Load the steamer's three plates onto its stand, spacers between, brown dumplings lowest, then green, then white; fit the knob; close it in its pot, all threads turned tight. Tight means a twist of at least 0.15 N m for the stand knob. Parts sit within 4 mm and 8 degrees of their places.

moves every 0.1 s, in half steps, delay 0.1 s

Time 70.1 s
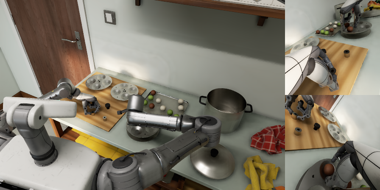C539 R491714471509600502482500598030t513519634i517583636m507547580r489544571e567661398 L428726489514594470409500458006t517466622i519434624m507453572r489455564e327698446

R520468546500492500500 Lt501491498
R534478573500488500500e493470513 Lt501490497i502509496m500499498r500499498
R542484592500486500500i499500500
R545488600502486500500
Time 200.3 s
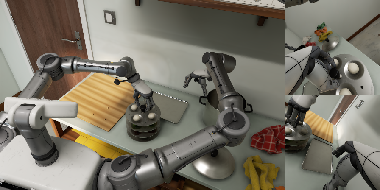C539 R572674478500600500432500574103t509490633i525613635m507613635r489544571e577634376 L503687462498600500407498536038t514476634i526423635m507422636r489455567e395624466

L498496498500418496500i499500500r500502504e498382456
L496498498500426498500
L496498498500428498500e517440467
L496500498500424498500r500500501
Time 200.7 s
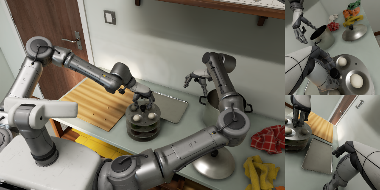C539 R573674478500600500432500574103t509490633i525613635m507613635r489544571e577634376 L503687462499600499401498485037t514476634i525423635m507423636r489457571e395605459

L496500500500410500500
L498498500502398500500
L500496496502394500500e576482463
L500498496502394500500
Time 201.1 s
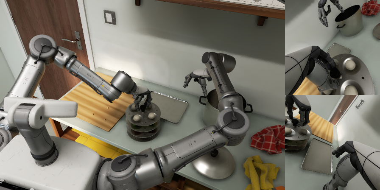C539 R572674479500600500432500574103t509490633i525613635m507613635r489544571e577633376 L503687462500600499432499427037t514476634i525423635m507423636r489457571e401602455

L498498498502392502500e597484444
L496498498502392502500
L496498498502392502500
L496500496500392502500e597522444
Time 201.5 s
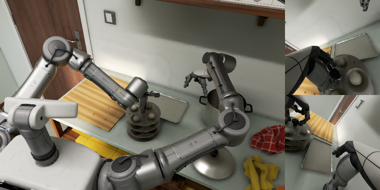C539 R573674478500600500432500574103t509490633i525613635m507613635r489544571e577633376 L503687462501600500514499401037t514476634i525423635m507423636r489457571e424599442

L498498496500394502500e586548463
L499498494500398504500e571580492
L496500496498406504500e555598511
L494502495498424502500e541588512
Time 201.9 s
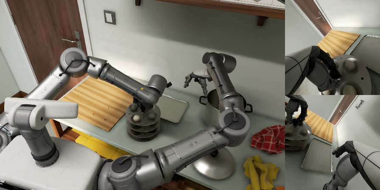C539 R573674478500600500432500574103t509490633i525613635m507613635r489544571e577633376 L504687462501600500577500436037t514476634i525423635m507423636r489457571e438612440

L494502495498458502500
hold
L496498496
L496498498500500500500
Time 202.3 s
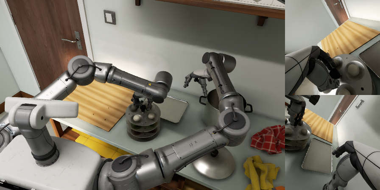C539 R572674478500600500432500574103t509490633i525613635m507613635r489544571e577633376 L503687462500600500588500452037t514476634i525423635m507423636r489457571e440617440

Lt501497500i500501501m500503500
L496500498500502500500t501494500i500504501m500506500
Le507498493
Lt501495500i500507500m500506500
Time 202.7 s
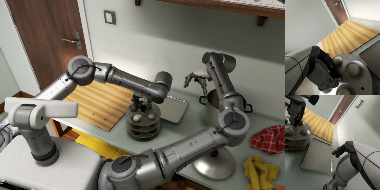C539 R573674478500600500432500574103t509490633i525613635m507613635r489544571e577634376 L503688462500600500587500451029t515472634i525426636m507428636r489457571e440617440

Lt500500499i500507500m500506500
Li500507499m500503499
L496498500500506500500t501493498i500504498m499503498r500500499
L498498498500520500500t502484496i499506497m499505497r500500497e498490496
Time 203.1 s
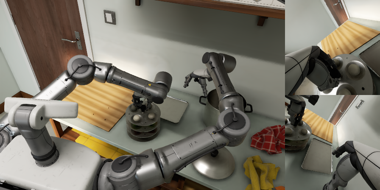C539 R572674478500600500432500574103t509490633i525613635m507613635r489544571e577634376 L503687462500600500586500450026t515473634i526430636m507431635r489457571e440616440

L498498498500540500500t502476494i499509497m499508497e488470495
L498498498500570500500t502478494r500500497
L496498500500594498500t502480494r500500497e443464529
L496498500500606498500t501481495i498511497m500509496r500500497
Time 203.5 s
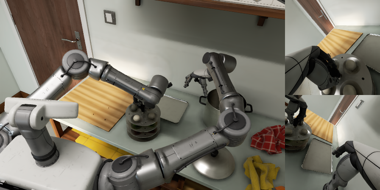C539 R573674478500600500432500574103t509490633i525613635m507613635r489544571e577634376 L503688462499600500554500416024t515469634i526429636m506430635r489456567e432608442

L496498500500608498500t501481494r500500497
L498498500498606498500t501481495r500499497e413494553
L498498500498606498500t501480495r500499497
L498498498498606498500t501480495r500499497
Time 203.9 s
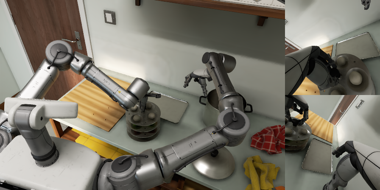C539 R572674478500600500432500574103t509490633i525613635m507613635r489544571e577634377 L503688462499600500478500403024t515470634i526429636m506431635r489456563e414605452

L498498498498608498500t501480494e409526550
L498498498498608498500t501481494r500499498
L496498498498604498500t501481494i498512497
L498498498498596498500t501481494r500499499e454518520
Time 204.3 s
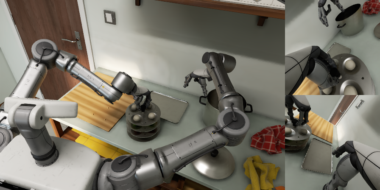C539 R572674478500600500432500574103t509490633i525613635m507613635r489544571e577634376 L503688462498600500415499448023t515469634i526429636m506430635r489455561e396610461

L498498498498588498500t501482494r500499499
L498498498498582498500t501482494
L498498498498576498500t501481494e501540516
L498496498500580500500t501481494
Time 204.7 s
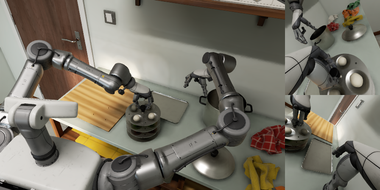C539 R573674478500600500432500574103t509490633i525613635m507613635r489544571e577634376 L503688462499600500400499506024t515469634i525429636m506431635r489454560e393614463

L496496498500586500500t501481494
L496498498498592500500t500481494e544604520
L496498498498600500500t500481494
L496496496500606500500t500481494
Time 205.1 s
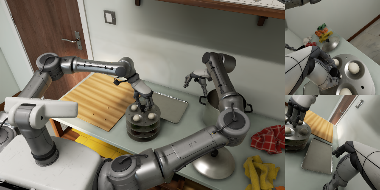C539 R573674478500600500432500574103t509490633i525613635m507613635r489544571e577634376 L503688462500600500420500560023t515469634i525429636m506430635r489454560e396629467

L496496496500608500500t500481494e618544464
L496496498502604500500t500481494
L496496498502596500500t500481494
L494498497502576502500t500481494
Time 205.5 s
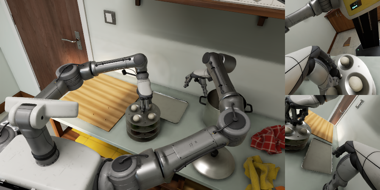C539 R573674478500600500432500574103t509490633i525613635m507613635r489544571e577633376 L503688462501600499492501600023t515469634i525429636m506431635r489454560e423641459

L494498497502542502500t500481494i498512496e566494460
Lt500481494m501508497
Lt500480494
L494496499t500480494
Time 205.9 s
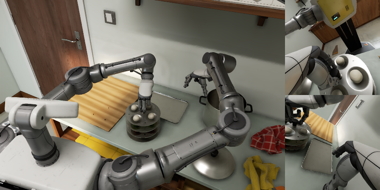C539 R572674478500600500432500574103t509490633i525613635m507613635r489544571e577633376 L503688462500600499511501599024t515470634i525430636m507431635r489454560e429640455

Lt500482495i499510497m500507498
Lt500492498i500505499m500503499
L494496499502496500500t500501500i499500500m499500500
L494496499502486502500i499499500m500499500
L494498499502472502500t500501500
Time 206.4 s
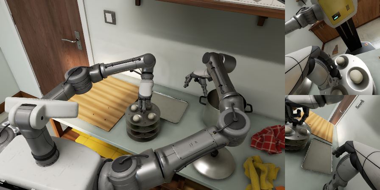C539 R573674478500600500432500574103t509490633i525613635m507613635r489544571e577633376 L503687462500600499507501600027t515472634i525428636m507429636r489454560e428640456

L496498500502442500500i500499500m500499500
L496498500502410500500t500502500i500498500m500499500e403492550
L496498500502392498500t499505499i500494499m500494499r500501502
L496498500500388498500t499504500m500494499r500502505e386462536
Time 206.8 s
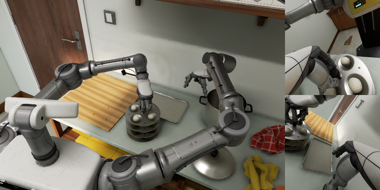C539 R572674478500600500432500574103t509490633i525613635m507613635r489544571e577634376 L503688462498600501461499592030t515473634i525427636m507428636r489454560e416639462

L496496498500388498500i500497500r500502508
L498496498500390498500r500502507
L498498498500402496500r500501506e453400482
L498498496500416496500t500499500m500501501
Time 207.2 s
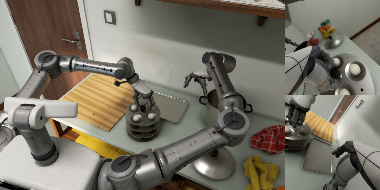C539 R572674478500600500432500574103t509490633i525613635m507613635r489544571e577634376 L503688462498600500404498528038t514476634i525422636m507422635r489457569e394620465

L498496496502424496500r500500502e513380445
L496496496502430498500
L494496495500432498500e516456473
L496500498500420498500
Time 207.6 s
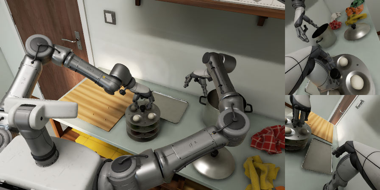C539 R573674478500600500432500574103t509490633i525613635m507613635r489544571e577634376 L503687461498600500403498475037t514476634i525423636m507423636r489457571e397601456

L496500500500404498500
L498498498502394498500e563490473
L500498496502388500500
L500498496502388500500e599480443
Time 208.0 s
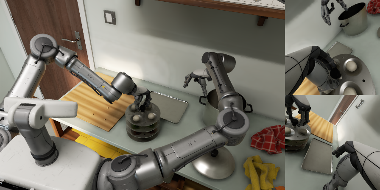C539 R572674478500600500432500574103t509490633i525613635m507613635r489544571e577634376 L503687462500600499447499415037t514476634i525423636m507423636r489457571e407599451

L498498496502388502500
L496498498502388502500
L496498498500388502500e602516441
L496498496500390502500e592538456
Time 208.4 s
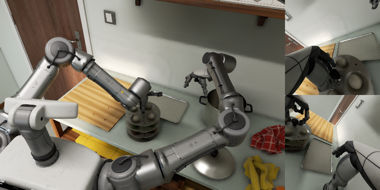C539 R573674478500600500432500574103t509490633i525613635m507613635r489544571e577634376 L503687462501600500526499404037t514476634i525423636m507423636r489457571e427598439

L499498494500390504500e577584493
L497502494500396504500e561610515
L494502497498406502500e549608516
L494502497498436502500e533580509
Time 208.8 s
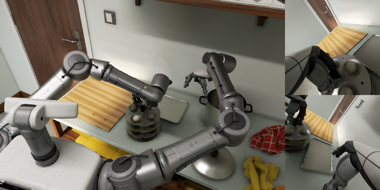C539 R573674478500600500432500574103t509490633i525613635m507613635r489544571e577634376 L503687462501600501585500448037t514476634i525423636m507423636r489457571e439616440

L495500493498472502500
hold
L497498494500500500500
hold
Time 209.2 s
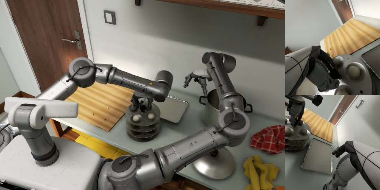C539 R572674478500600500432500574103t509490633i525613635m507613635r489544571e577633376 L503687462500600500591500459037t514476634i525423636m507423636r489457571e440620441

L498500500i501501500m500501500
Lt501497500i501504500m500505500
L496500496500502500500t501495500i500506500m500506500
L496500496i500506500m500506500e507500493
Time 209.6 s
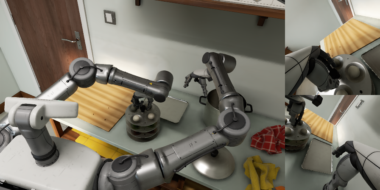C539 R573674478500600500432500574103t509490633i525613635m507613635r489544571e577633376 L503688462500600500591500459030t515473634i526426636m507427636r489457571e441620441

Lt501496500i500506499m500506499e509498491
Lt500501500i500506500m500501499
Lt500494499i499504499m500504498
L498500498500510500500t502482495i498508497m500509496r500500498e502498496
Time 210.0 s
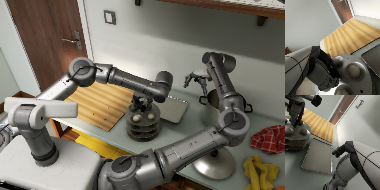C539 R572674478500600500432500574103t509490633i525613635m507613635r489544571e577633376 L503688462500600500591500458027t515472634i526430636m507429635r489457571e441619440

L498500498500526500500t503471490i498513495m499514494r500500497e497482494
L498500498500552500500t502478493i499511497m499511496r500500497e482462496
L496498498500580500500t502480494r500500497e461454511
L496498500500598500500t502479494i498511497m500512496r500500497
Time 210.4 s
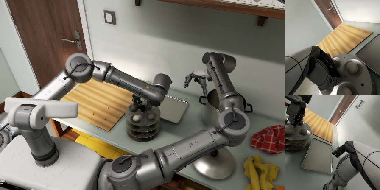C539 R573674478500600500432500574103t509490633i525613635m507613635r489544571e577634376 L503688461499600500570501428023t515469634i526430635m506430635r489457568e436611440

L496500500498604498500t502476492i498513496m500514495r500500497e425484552
L496500500498604498500t502473490i497514495m500514494r500499497
L496500500498604498500t503471489i498515495m500515494r500499497
L496498500500604498500t503471489r500499497
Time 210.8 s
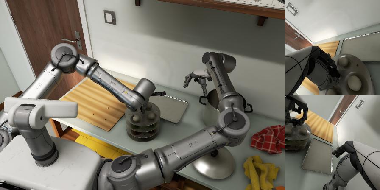C539 R572674478500600500432500574103t509490633i525613635m507613635r489544571e577634376 L503688461499600500500500400023t515470634i526431635m507431635r489456564e419608451

L496498500498604498500t502471489i498514495e407516552
L496500500498604498500t502471489r500499498
L496498500498604498500t502471489
L496498500498604498500t502471489r500499499e427528534
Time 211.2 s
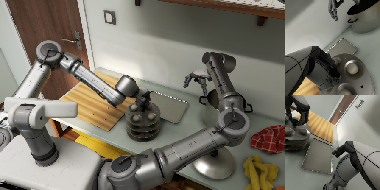C539 R572674478500600500432500574103t509490633i525613635m507613635r489544571e577634376 L503688461499600500430499428023t515469634i526431635m507430635r489455561e400612460

L496500500498604498500t502472490r500499499
L498498500498596498500t502472490
L498498502498586498500t502472490i497515495
L498498500498582498500t502471489e496564524
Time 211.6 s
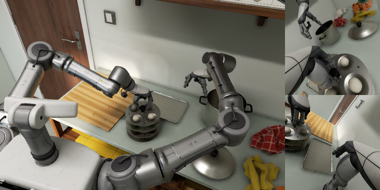C539 R572674478500600500432500574103t509490633i525613635m507613635r489544571e577633376 L503688461499600501400499491023t515469634i526431635m507430635r489454560e392614463

L498498500498586500500t502471489e505612535
L498498502498590500500t502471489
L498498500498598500500t502471489
L498498498498600502500t502471489
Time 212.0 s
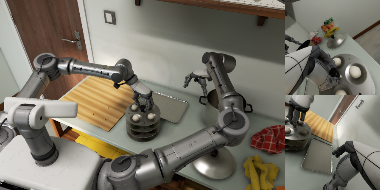C539 R572674478500600500432500574103t509490633i525613635m507613635r489544571e577634376 L503688462500600501416500554023t515469633i526430635m507431635r489454560e396634468

L496498496498594502500t502472490e592554482
L495498493498576502500t502472490i498518494m499512495
L494498495498544500500t502473490m499510496
Lt502473490i497520493m500506497
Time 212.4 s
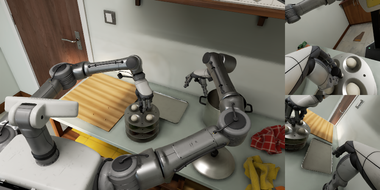C539 R573674478500600500432500574103t509490633i525613635m507613635r489544571e577633376 L503688461500600500454501589019t516468633i526428636m506437633r489454560e410642465

Lt501473490m500504498
Lt501474490
Lt501474490
L496498498502502502500t501474490
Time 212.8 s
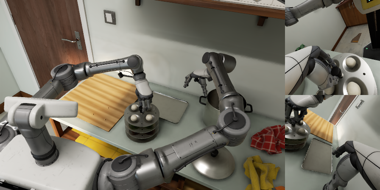C539 R573674478500600500432500574103t509490633i525613635m507613635r489544571e577633376 L503688461500600499455501589019t516467633i525428636m506437633r489454560e410642465

L496498498502504500500t501474490
L496498498500514500500t501474490
L496498500500528500500t500474490m501504499
L496498498500544500500t500474490e559500473
